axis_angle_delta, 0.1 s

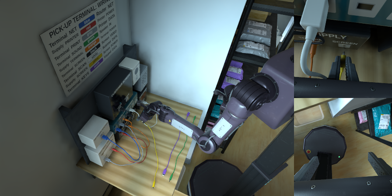R 263 -20 109, 2 -17 -99, 35 -92 16, 110. L 535 472 60, 47 33 -82, 58 -81 0, 11. Base. Camera -182 835 1110, 59 -35 -73, -51 -86 0

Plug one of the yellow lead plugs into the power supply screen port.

left position: 0.7 0.6 0.0; rotation: 0.72 0.31 0.63 0.1; gripper: 0.0
base: 0.0 0.0 0.0
